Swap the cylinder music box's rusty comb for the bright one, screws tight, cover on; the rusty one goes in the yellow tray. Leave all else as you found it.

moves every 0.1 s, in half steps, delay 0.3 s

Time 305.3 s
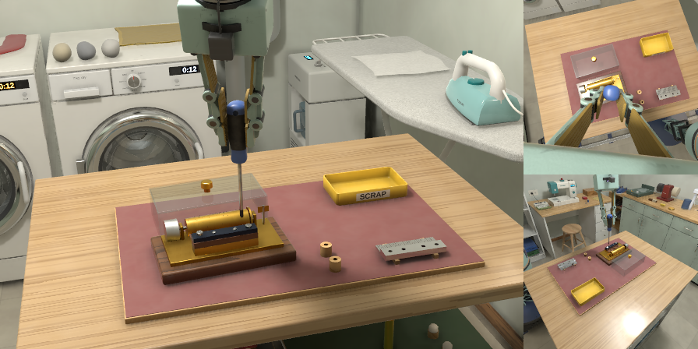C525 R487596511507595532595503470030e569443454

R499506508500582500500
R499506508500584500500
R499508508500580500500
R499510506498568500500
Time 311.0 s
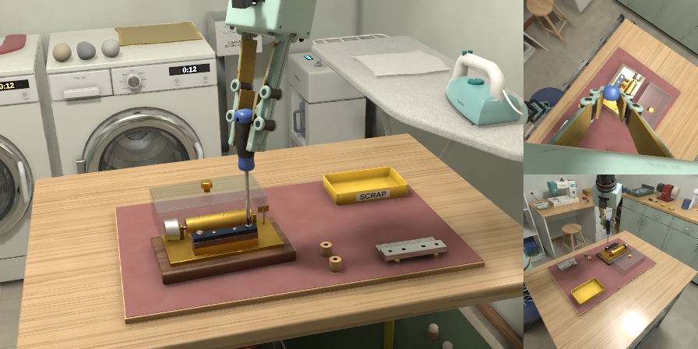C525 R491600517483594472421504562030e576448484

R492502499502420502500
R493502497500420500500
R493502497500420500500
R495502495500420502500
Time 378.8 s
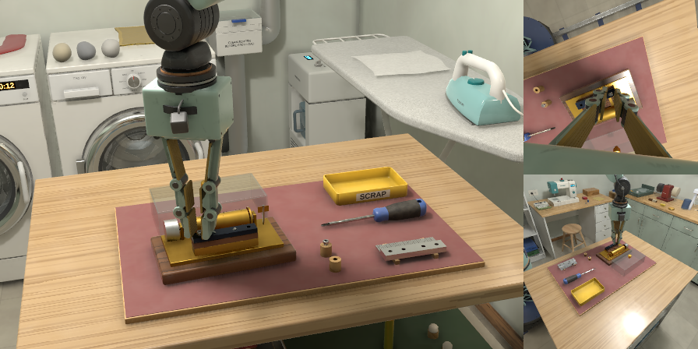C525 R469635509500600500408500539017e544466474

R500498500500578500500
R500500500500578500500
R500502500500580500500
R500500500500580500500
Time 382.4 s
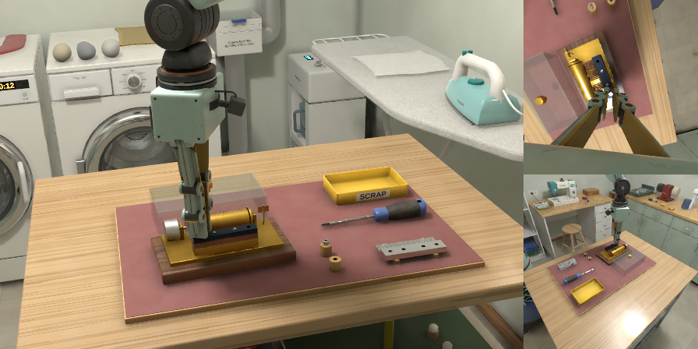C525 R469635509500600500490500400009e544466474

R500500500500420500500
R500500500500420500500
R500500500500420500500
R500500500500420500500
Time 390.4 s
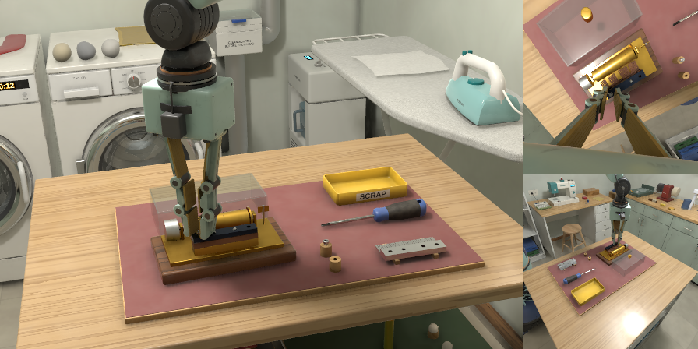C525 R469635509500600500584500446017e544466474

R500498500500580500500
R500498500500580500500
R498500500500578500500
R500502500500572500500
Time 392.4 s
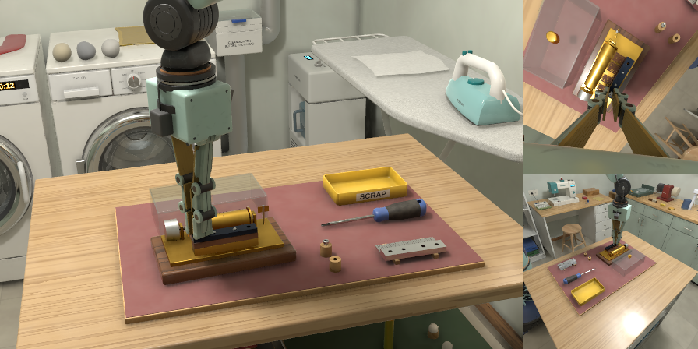C525 R469635509500600500573500432009e544466474

R500500502500420500500
R500500502500420500500
R500500502500420500500
R500500502500420500500
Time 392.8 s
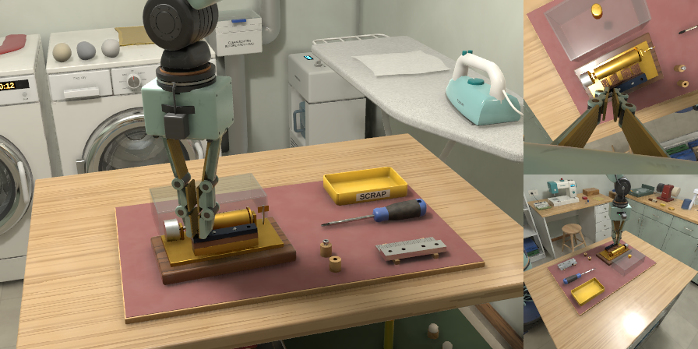C525 R469635509500600500599500486009e544466474

R500500502500420500500
R500500502500418500500
R500500502500418502500
R500500502500420502500
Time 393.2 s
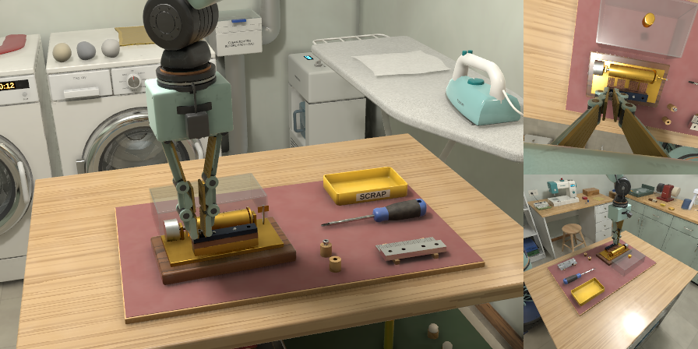C525 R469635509501600500590500544009e544467474

R498500502500420500500
R498500502502420500500
R498500500502420500500
R498500500502420502500
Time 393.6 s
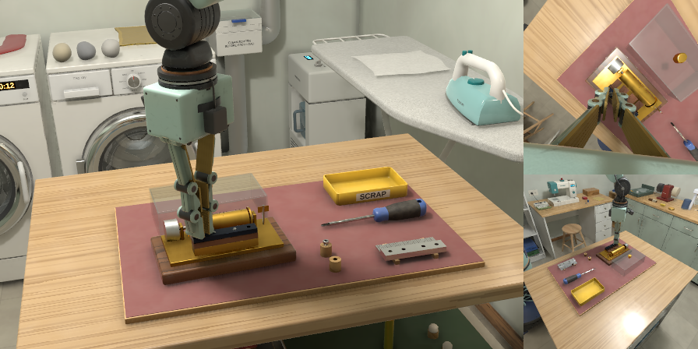C525 R469635509500600499548501588009e544467474

R498500500500420500500
R498500502500418500500
R498500500500420500500
R498500500500420500500
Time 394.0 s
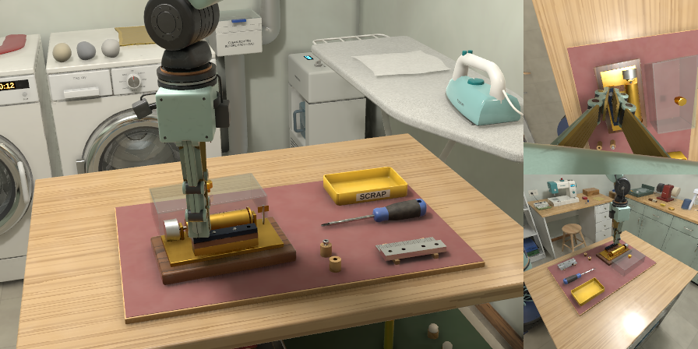C525 R469635509500600500489500599009e544466474

R498500500500420500500
R500500500500420502500
R500500500500420502500
R498500500500420500500
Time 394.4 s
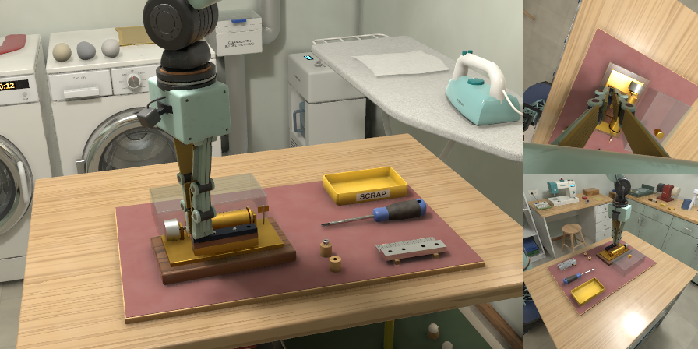C525 R469635509501600500429501570009e544467474

R498500500500418498500
R500500500500418500500
R500500500500420502500
R500500500500420502500
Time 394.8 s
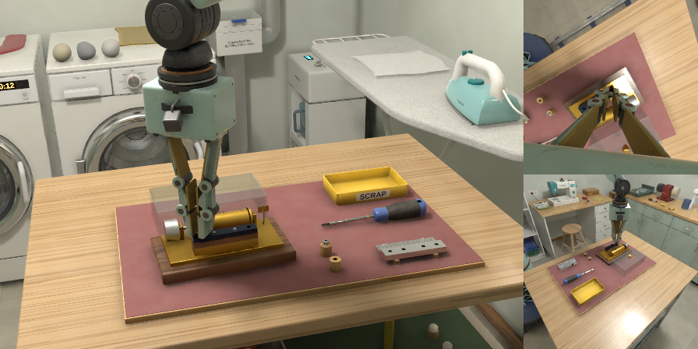C525 R469635509501600500403501524009e544467474

R500500500500420500500
R500500500500420500500
R500500500500418500500
R500500500500422500500
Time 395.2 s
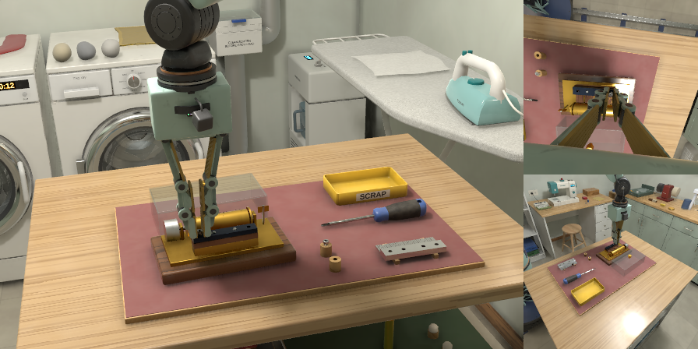C525 R469635509500600500407500464009e544466474

R500498500500450500500
R500496500500482500500
R500494500
hold
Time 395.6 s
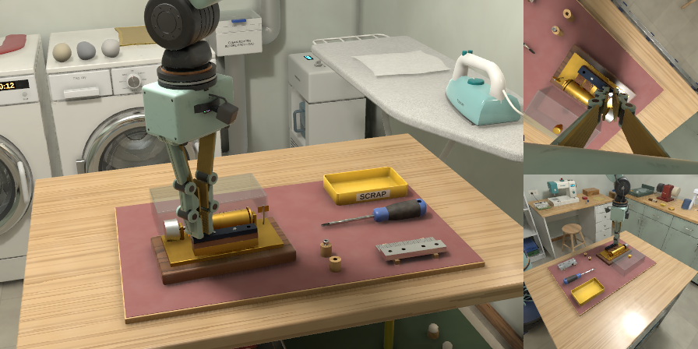C525 R469635509500600500443500418009e544466474

R500498500
hold
hold
R500486500
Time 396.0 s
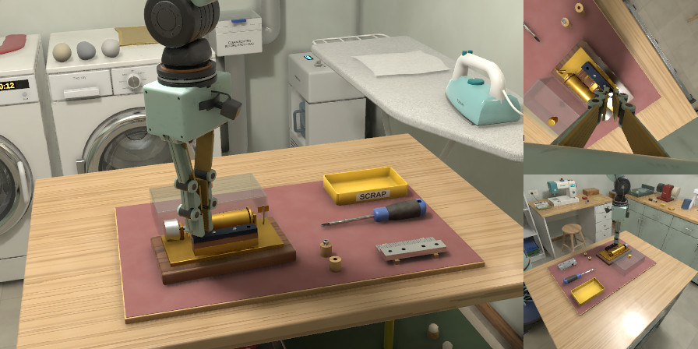C525 R469634509500600500444500417009e545466474

R500472500
R502456498
R504452499500504498500
R523456498498516498500
R545470496498532500500
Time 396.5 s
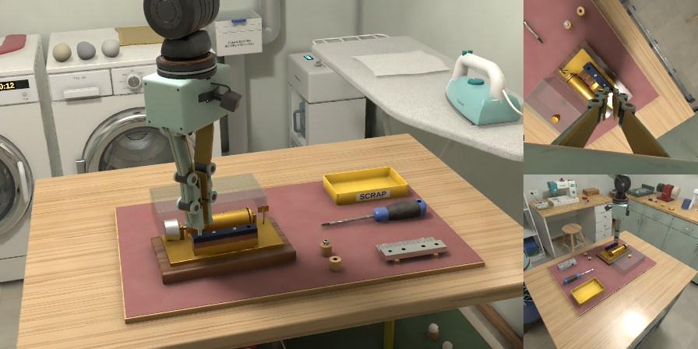C525 R469629509500600500444500417009e547463473

R576492494500552500500
R599510492500568498500
R609520492500576498500
R612520490498576498500
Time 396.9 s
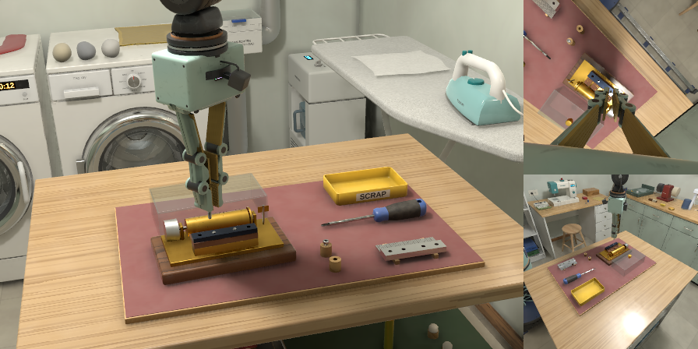C525 R479622508499600500426500433009e556456471

R612520488499576496500
R610520490499576496500
R605520491499574496500
R597522492499568496500
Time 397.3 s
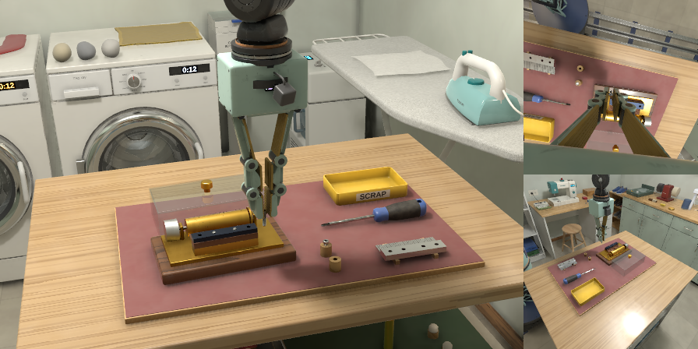C525 R502627506498600500401498484009e567448471

R572534493499550496500
R545542496499530496500
R518542499499514496500
R504534499
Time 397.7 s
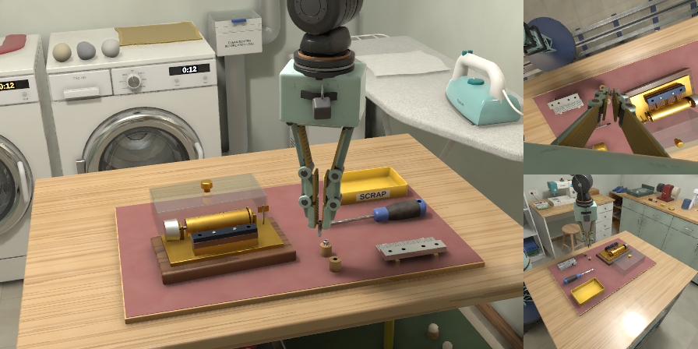C525 R523632504498600500405498532009e574445473

R500518500
R500506500
hold
hold
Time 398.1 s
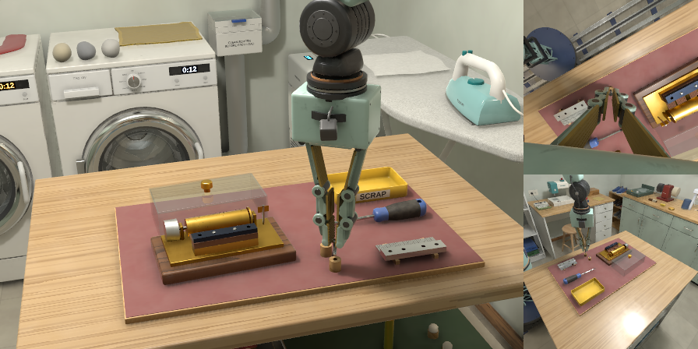C525 R525639503500600500407500538009e569449476

hold
R500502500
R502506502500500498500
R502508502
R500512500
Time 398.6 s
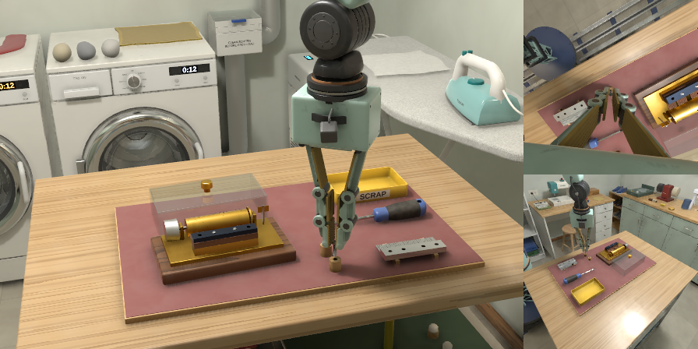C525 R525640503500600500407500538009e569449476

R500514500
R500518500
R500516500
R500516500
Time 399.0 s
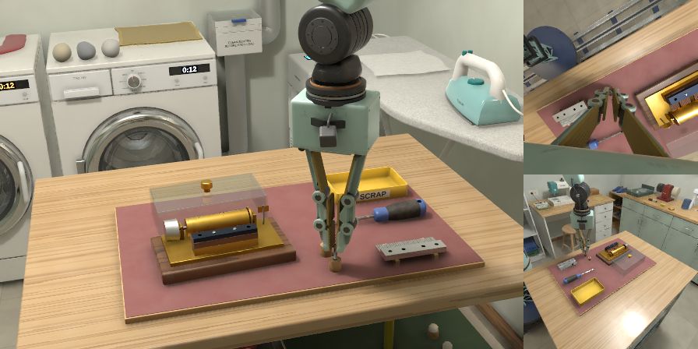C525 R525642504501600500407501538009e567450477

R500512500
R500508500
hold
hold
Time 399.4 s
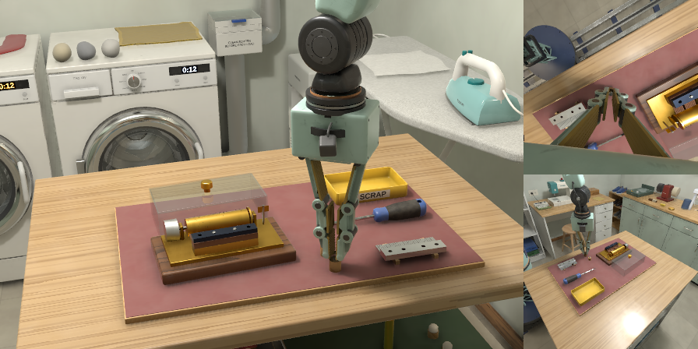C525 R525645504501600500407501538009e565453479

R500500500500500500511
hold
hold
hold
R500498500
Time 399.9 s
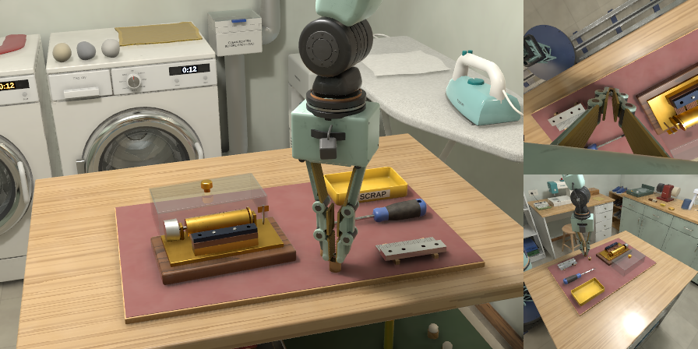C525 R525646504501600500407501538009e564453479

R500486500
R496468499500502500514
R483448503500510500500
R462440507500522500500
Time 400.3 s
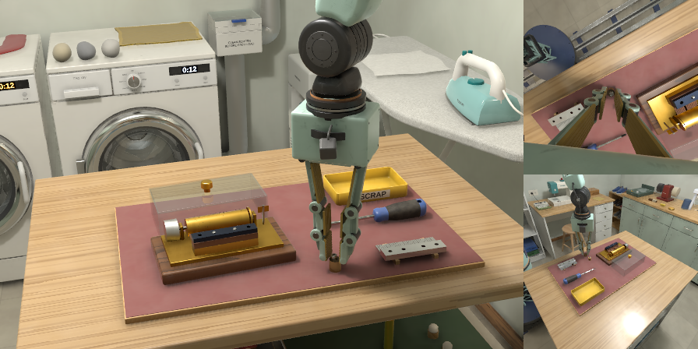C525 R525644504501600500407501538020e565452478

R429448511500540500500
R401464516500554500500
R386474519500562500500
R386474519500562502500
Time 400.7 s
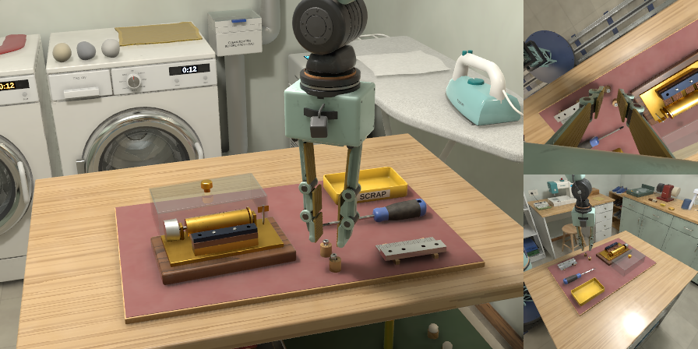C525 R520634505500600500413500548035e569448473

R389474518500562502500
R393478519502560502500
R412498514501548504500
R437518511501534504500
